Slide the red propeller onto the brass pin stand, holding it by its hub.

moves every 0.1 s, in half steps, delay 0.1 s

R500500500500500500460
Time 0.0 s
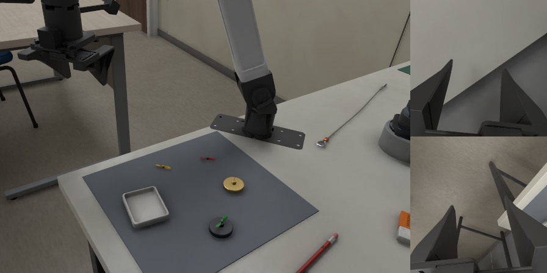C533 R447574410499600501594501467075 L631576292500600502594500467075

R512502495498508502460
R533504484498518504460
R559508475496534506475
R582508464493546510500
R596510461493552512500
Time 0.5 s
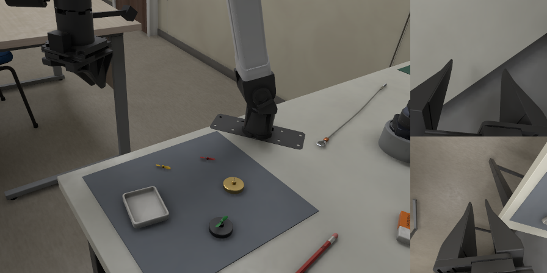C533 R455575406496600499588503452020 L631576292500600502594500467075

R598514459493554512500
R596518461491556510500
R594520463491556510500
R598520461491556510500
R598522461493556510500
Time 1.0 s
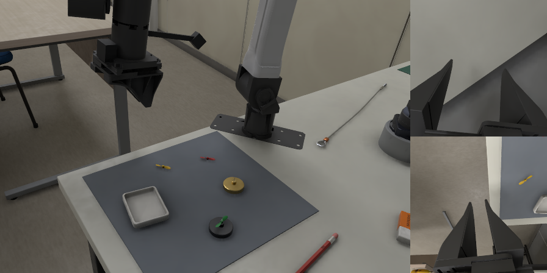C533 R479579396486599497556505417020 L631576292500600502594500467075

R596526463493556512500
R592534465493556512500
R584540468493552510500
R572546472494548508500
R549546479496540508500
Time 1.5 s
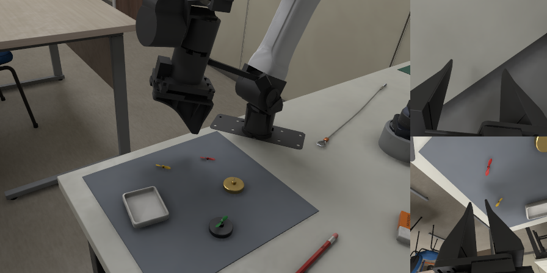C533 R501587387476597499512502401020 L631576292500600502594500467075

R527542487498530508500
R510530495498520506500
R504516498
hold
hold
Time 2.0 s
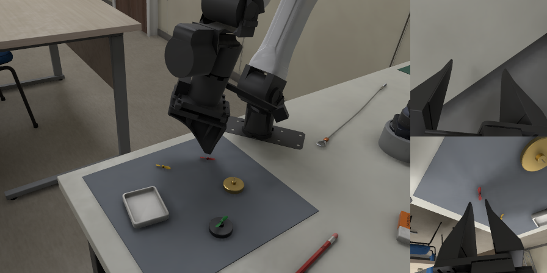C533 R506594384472596502493500400020 L631576292500600502594500467075

R500502502500500500492
R498506500500502500500
R498512498500504500500
R498516498500506498500
R498520498500508498500
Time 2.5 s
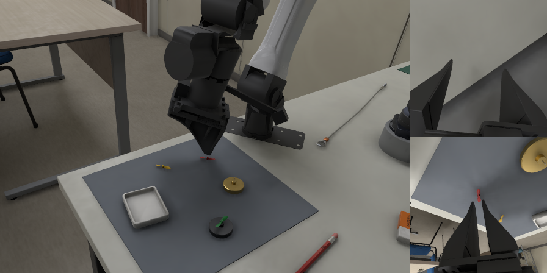C533 R506595384473596502491500400012 L631576292500600502594500467075

R498518498500508498500
R500514500
R500508500500504500500
hold
hold
